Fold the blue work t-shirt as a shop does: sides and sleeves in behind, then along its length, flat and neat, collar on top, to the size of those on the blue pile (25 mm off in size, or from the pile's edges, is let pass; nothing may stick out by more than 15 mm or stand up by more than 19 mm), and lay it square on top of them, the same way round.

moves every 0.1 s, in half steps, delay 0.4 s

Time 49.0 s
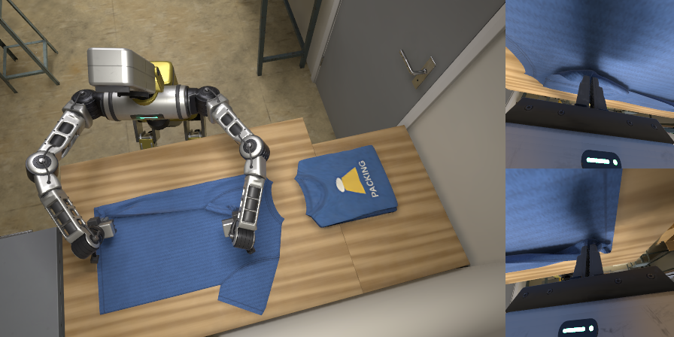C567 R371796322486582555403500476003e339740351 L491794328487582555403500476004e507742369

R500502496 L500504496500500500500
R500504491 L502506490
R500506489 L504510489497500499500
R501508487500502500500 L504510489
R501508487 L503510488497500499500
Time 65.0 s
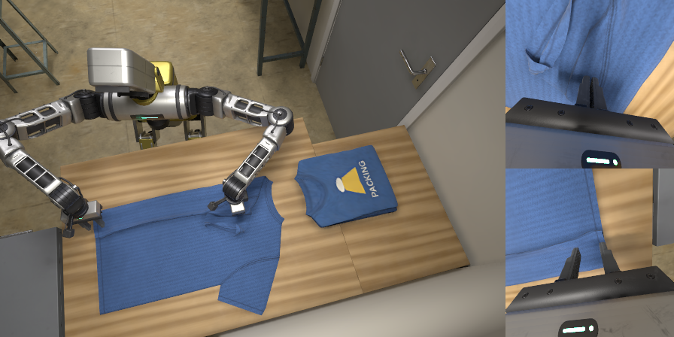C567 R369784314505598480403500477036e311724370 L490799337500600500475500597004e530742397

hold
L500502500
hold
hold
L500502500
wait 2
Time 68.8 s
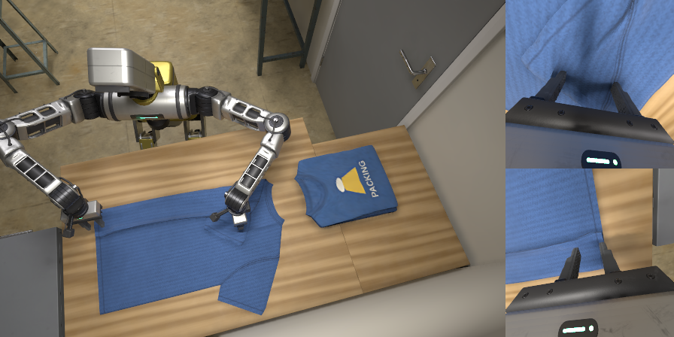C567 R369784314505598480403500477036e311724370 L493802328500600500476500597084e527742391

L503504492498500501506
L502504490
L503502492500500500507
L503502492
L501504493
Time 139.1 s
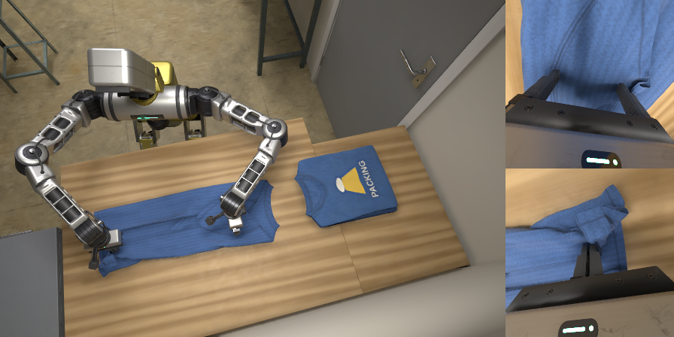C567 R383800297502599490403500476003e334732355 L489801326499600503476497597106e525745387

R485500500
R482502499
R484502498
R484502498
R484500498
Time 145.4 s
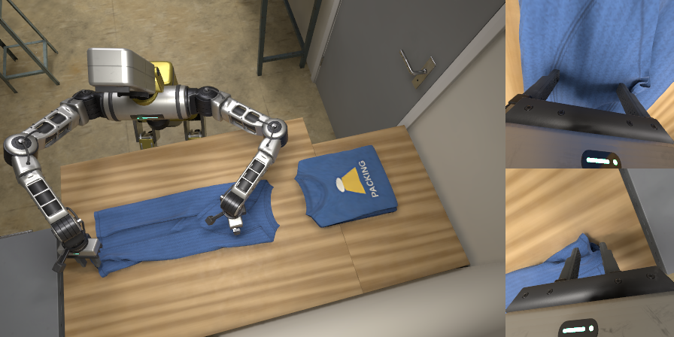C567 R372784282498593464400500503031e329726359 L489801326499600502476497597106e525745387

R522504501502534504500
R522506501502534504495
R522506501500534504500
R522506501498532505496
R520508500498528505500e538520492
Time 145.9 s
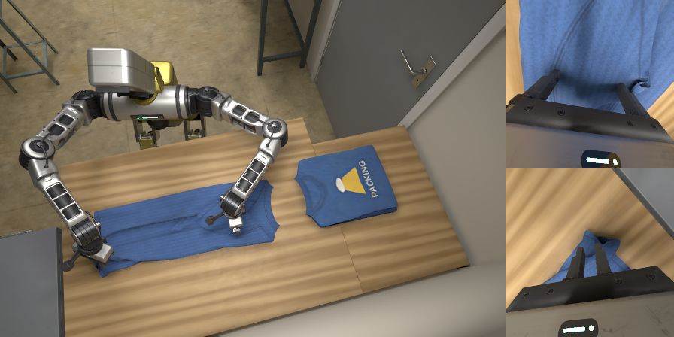C567 R379785282483594470408496539019e344726355 L489801326499600502476497597106e525745387

R518508501497526503500
R515508500497522503500
R513508501497520503500
R511510500497516503500
R510510498499512503497
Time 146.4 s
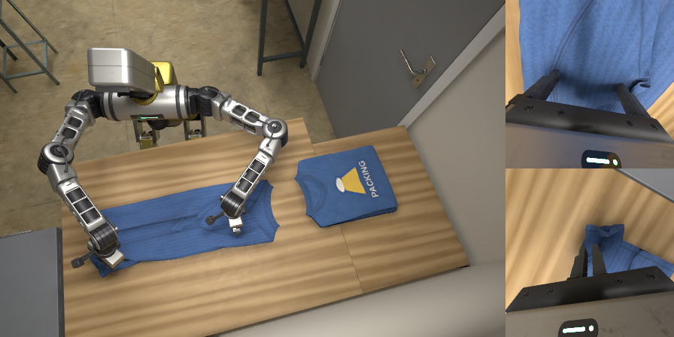C567 R384787282473593475422494562010e354729353 L489801326499600502476497597106e525745387

R508510499499508503500
R504510500499506503500
R502512499e500514496
R501514497e495516493
R499514498 L500510504
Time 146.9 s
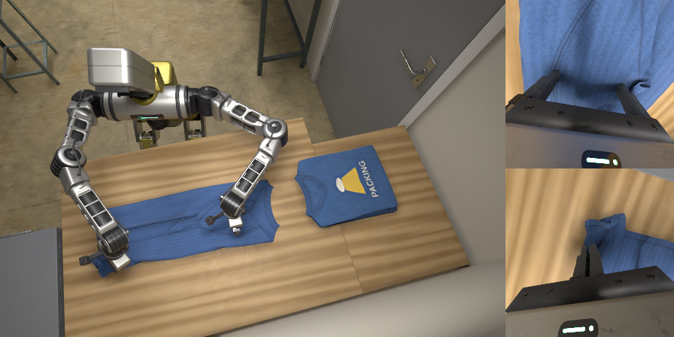C567 R387789282466591478434493574004e363733352 L489801326499600502476497597106e525745387

R502516499
R501518497
R501520497
R500518500
R500518500
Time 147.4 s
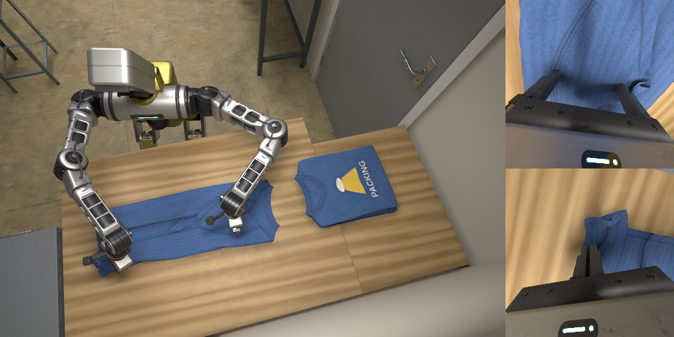C567 R387793282465591478435493575004e363736351 L489801326499600503476497597106e525745387

R500516500
R502514499
hold
hold
R500500500
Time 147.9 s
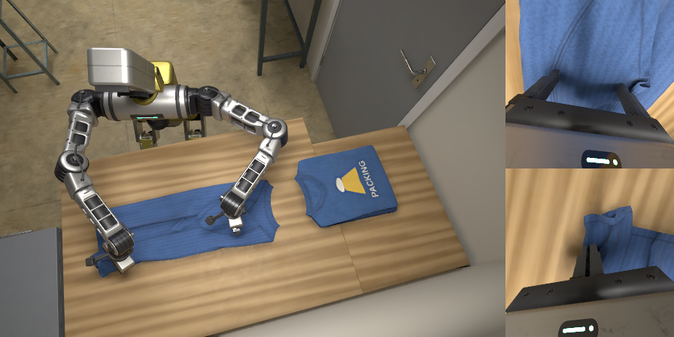C567 R387798282465591478435493575004e363738351 L489801326499600503476497597106e525745387

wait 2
R500502500
R500506500
R500508500
R500508500
R501508497
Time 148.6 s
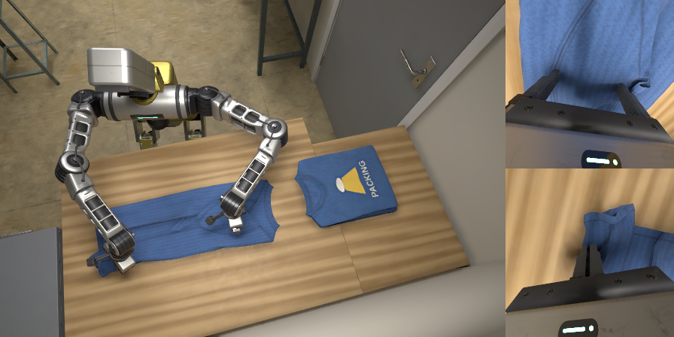C567 R387798282465591478435493575004e363739350 L489801326499600503476497597106e525745387

R501508497
R500508500
R501508502
R500508500
R500510500
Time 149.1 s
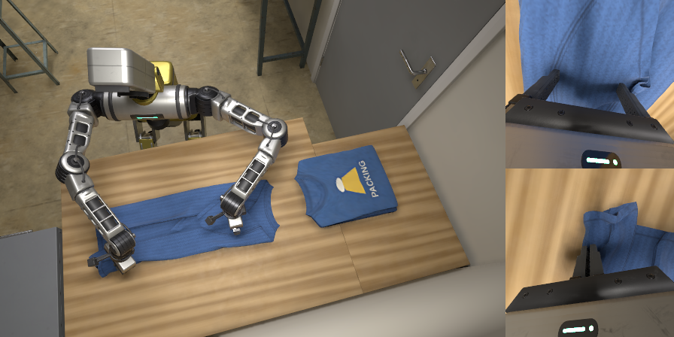C567 R387800282465591478435493575004e363740350 L489801326499600503476497597106e525745387

hold
R500510500502500499506
R499510503
R498508505502500499507
R496508506
R495508504500500500506
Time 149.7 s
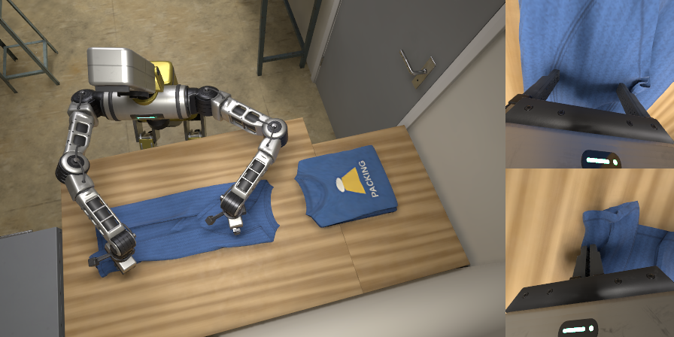C567 R387801282465591478435493575004e362740350 L489801326499600502476497597106e525745387

R496508506
R496508506502500499507
R494508507
R493508505503500501506
R494508507
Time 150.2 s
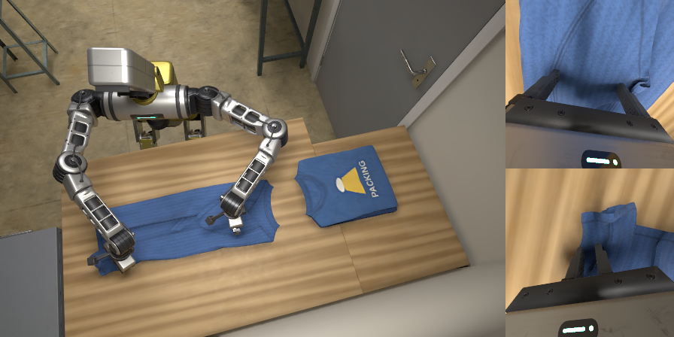C567 R386801283465591477435494576021e360738350 L489801326499600502476497597106e525745387

R494508507501500502506
R492508508
R493510505502500499506
R492510506
R493508505503500501506
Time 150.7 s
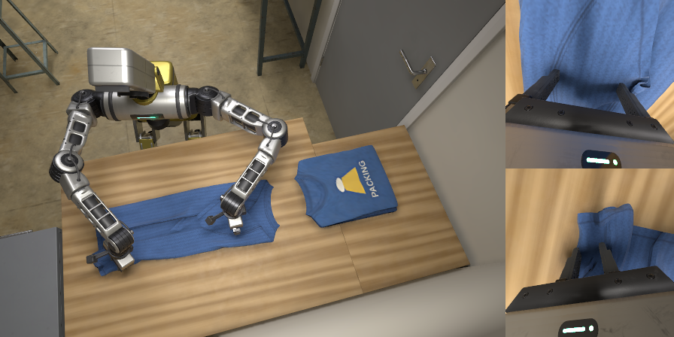C567 R385801285465591478435494576040e358737350 L489801326499600502476497597106e525745387

R492508506
R493510505503500501506
R492510508
R493510505503500501506
R492508508
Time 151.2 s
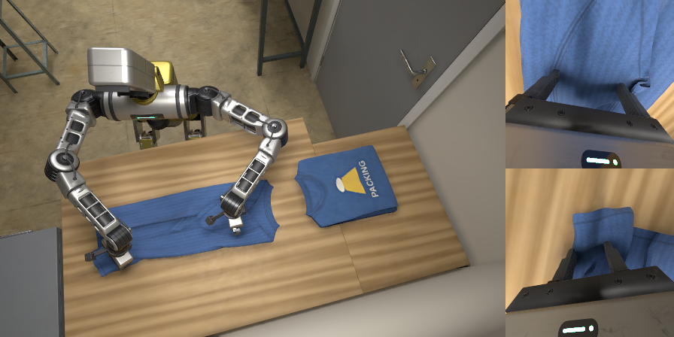C567 R384801286466591477435495575052e356736351 L489801326499600502476497597106e525745387

R492510506503500501506
R492510508
R493508505503500503506
R492508508
R494510507503500501506
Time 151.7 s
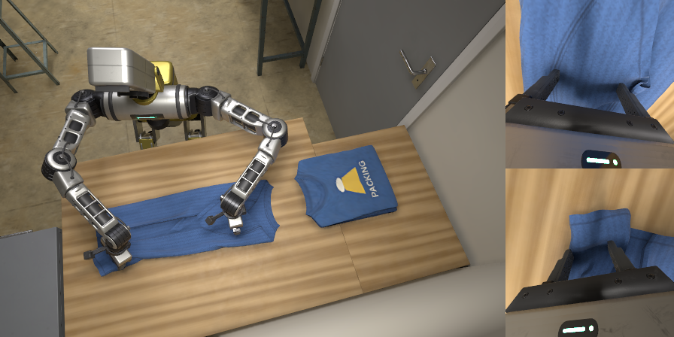C567 R383801287466591477435495575064e354735351 L489801326499600502476497597106e525745387

R492510508
R493510505503500501506
R492508508503500503500
R492510508503500503505
R492510508
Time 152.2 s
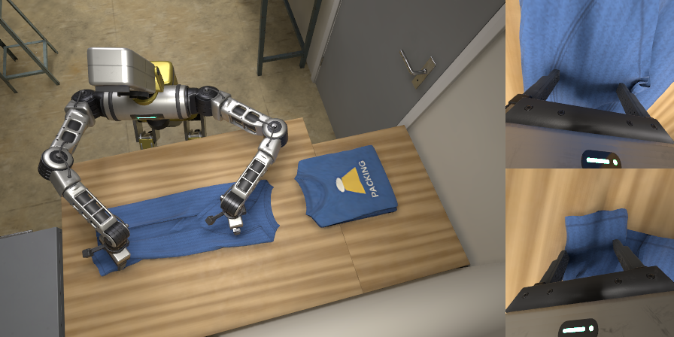C567 R382801289466591477435495575082e352734351 L489801326499600502476497597106e525745387

R494510507
hold
R495510504
hold
hold
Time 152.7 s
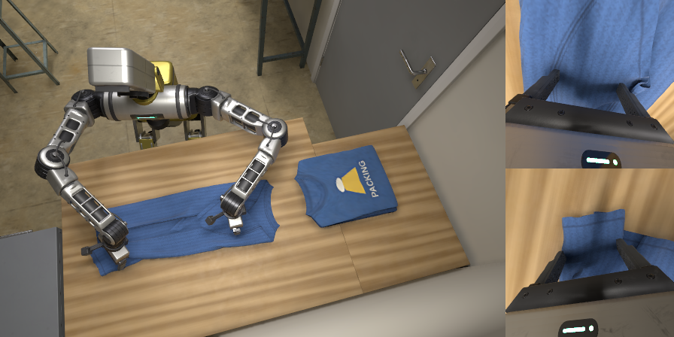C567 R381801290466591477435495575094e350732352 L489801326499600502476497597106e525745387

R497502503505500502500 L500504504
R497494503507500501500 L500498504506502499500
R496488502506500499500 L500492504507502501500
R500482500504500498500 L499488503507500501500
R503478501504500498500 L498484501504500500500
R503480503505500496500 L500484500
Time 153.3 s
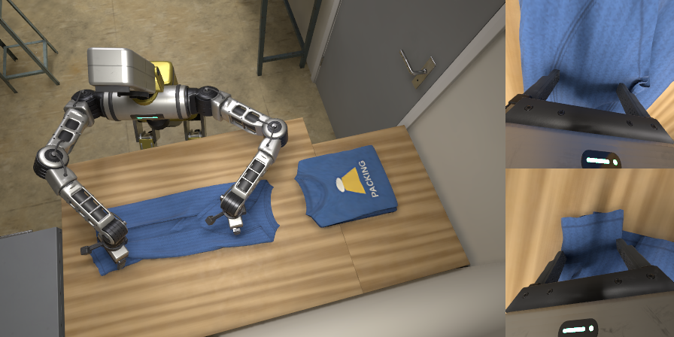C567 R380800290466592478435494575094e349732352 L489801326499600504476496597106e525745387

R504486505506500493500 L500488500502500499500
R505492507506500493497 L498492501502500499485
R513496514507502491500 L498494505500498500500
R519496522506504489494 L496494511500496500470
R526496530507508486500 L493496514500496500500
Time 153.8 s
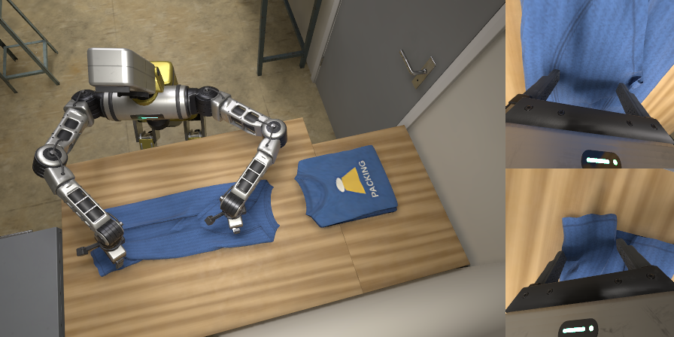C567 R381796291469593482434493575094e349731352 L489797327499600507477493597106e524744386

R530496535507508486494 L492496517500494500478
R533498540507508486500 L493498518500494500500
R532498538506508484496 L493498518502494499484
R527498532509508485500 L494498516502494499500
R521500528508506488500 L493500514500494500490
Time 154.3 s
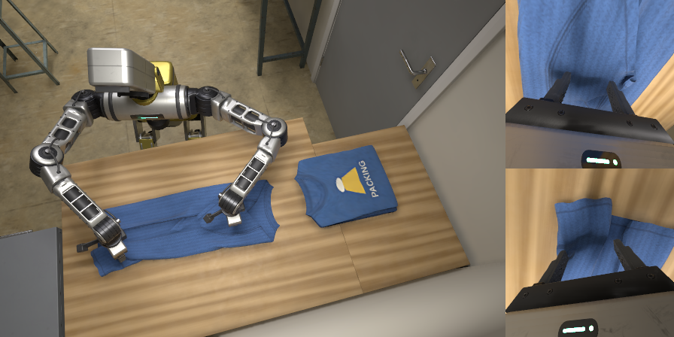C567 R387794298480597489437495578079e346730353 L487796329499600507473493596045e525743388

R515504524506506489500 L495504513500494500500
R510508518505504491497 L496506511500494500493
R508516514506504493500 L495510509500496500500
R508520514506502493500 L496514506500496500497
R505520511504502494500 L498514505
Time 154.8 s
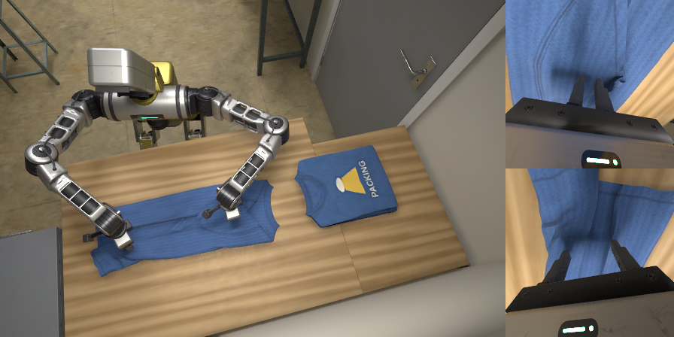C567 R393794306491599496442498581075e343729354 L485795334499600507468493595019e526743389

R504520509502502495500 L498514505500498500500
R503518507503502497500 L498514505500498500500
R502516505503502497497 L498512505500498500500
R501510502
L500502500500498500497
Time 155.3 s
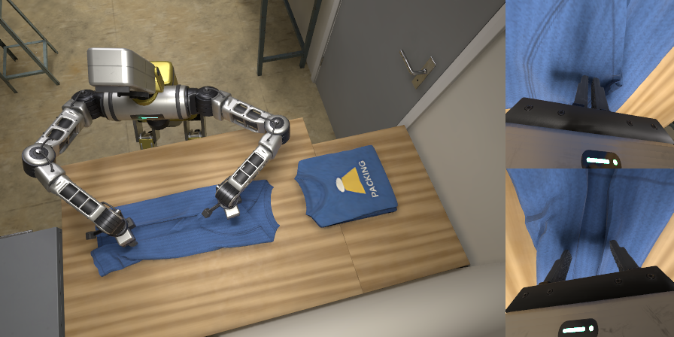C567 R395799310498600500444498583072e340732353 L484799336499600507465493593008e527745391

hold
L500500500501500502507
hold
hold
hold
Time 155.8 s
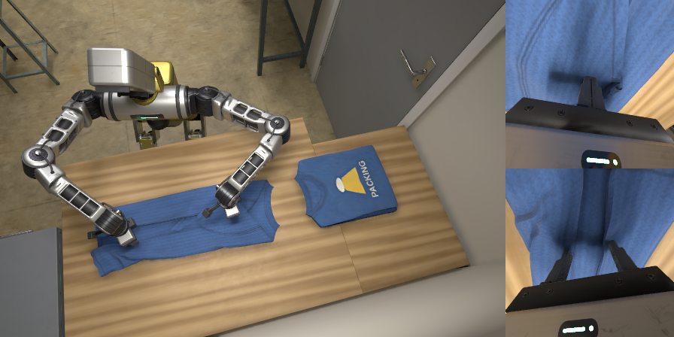C567 R395801310499600502445498583069e339733353 L484800336498600507463493593000e527745391

R500502500 L500502500
R500504500 L500504500
L500504500
L500504500
R500504500
L500504500
hold
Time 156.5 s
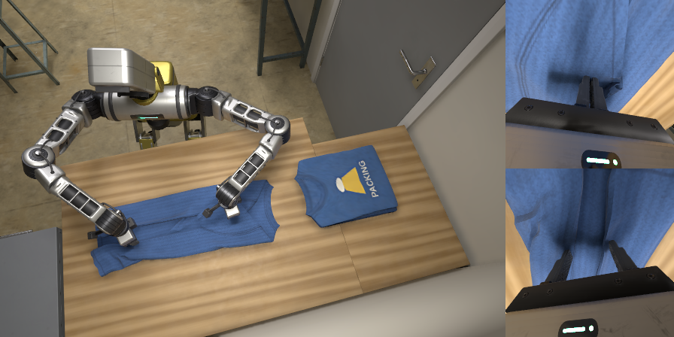C567 R395801310499600502445498583069e339733353 L484801336498600508463492593004e527746391

R498504501 L500504500
L500504500
R500504500 L500506500
hold
R500504500500500500505 L500504500500500500506
R499506498 L499506503
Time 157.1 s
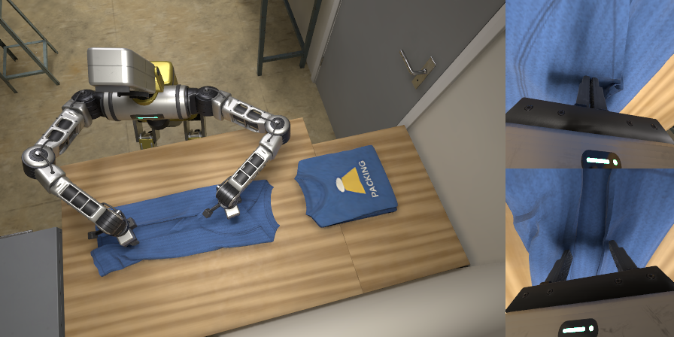C567 R395801310499600502445498583069e339733353 L484801336498600507463492593004e527746391

R501504497500500500503 L500506504500500500507
R502504495 L498504505
R502506495501500502503 L498506505500500500506
R503506497 L497506508
R503506497502500499504 L499506507502500499506
R504506494 L497504508
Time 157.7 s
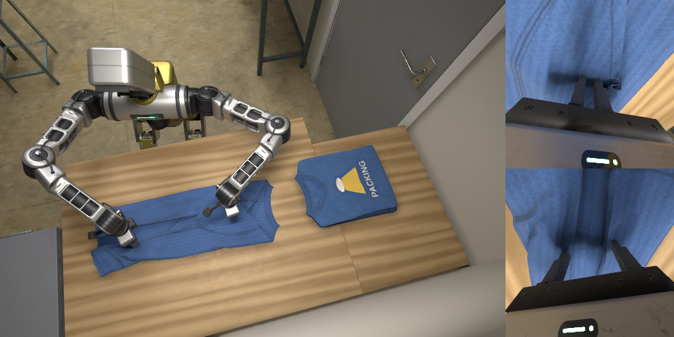C567 R395802310499600501445498583077e340734353 L484801337498600507463493593016e528746391

R504506494500498500504 L498506505503500501506
L497506508
R503506497501500502503 L499506507500500500507
R505508496 L497504508
R504508494502500499504 L499506507503500501506
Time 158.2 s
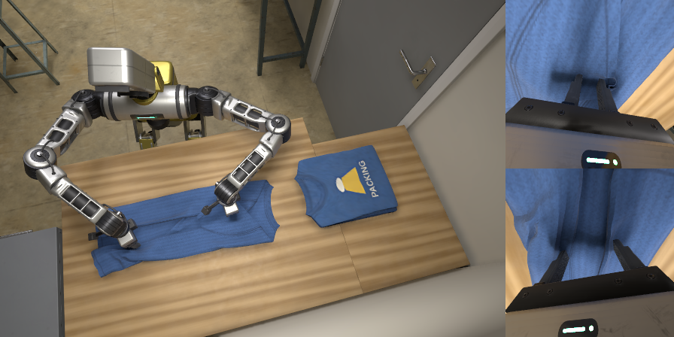C567 R396802309499600502445498583087e341734352 L483801339499600507463493593034e528746392

L497506508
R503508497501500502504 L499506507503500501506
R502508495501500502500 L497504508
R504508494503500501504 L499506507502500499506
L497506508
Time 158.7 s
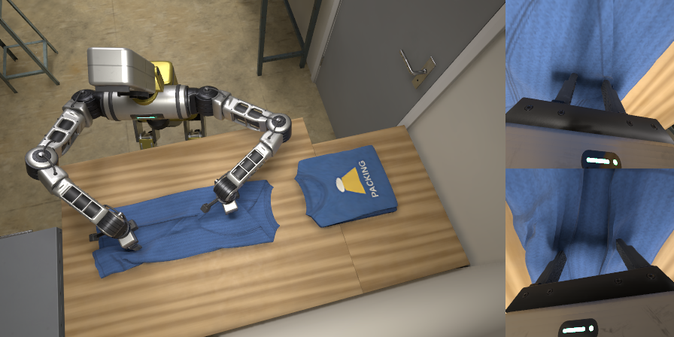C567 R396802309499600501445498583093e341734352 L482801340498600506463493593046e529746393

R503508497500500500504 L499506507503500501506
R505508496 L497504508
R504508494503500501504 L497506508503500501506
L497506508
R503508497503500501504 L499506507503500501506
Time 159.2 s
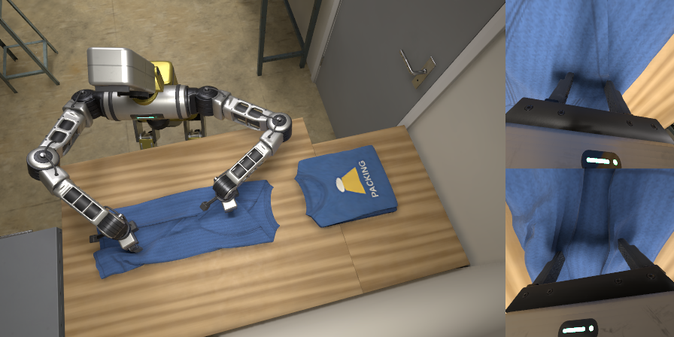C567 R397802308499600502445498583099e342735352 L482801342499600506463494593059e529746394

R502508495 L497504508
R504506494 L499506507
hold
L500506504503500501497
L499506503503500501496
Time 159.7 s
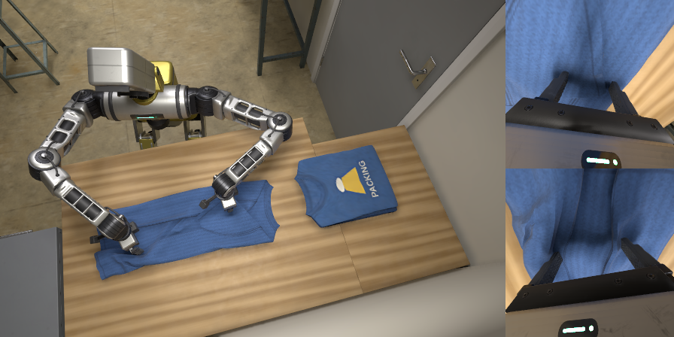C567 R397802307499600501445498583109e343735351 L481801344498600506463494593077e529746395

hold
L499504503504500500503
hold
hold
hold
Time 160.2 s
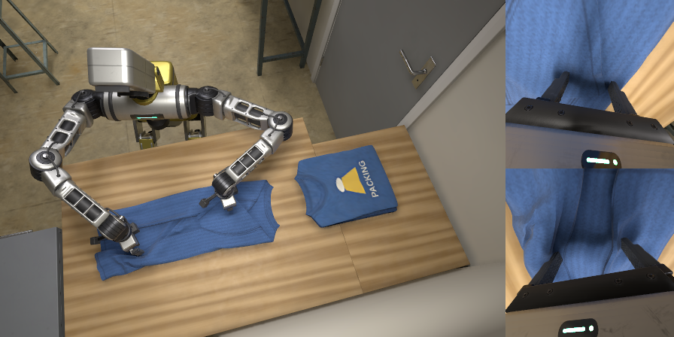C567 R398802306499600502445498583109e344735351 L481801344498600506463494593073e530746395

R500502500 L501500502
R500494500500498500500 L501496502500500500500
R500488500 L500490500
R500482500 L500486500
R500480500500498500500 L499482498498502501500
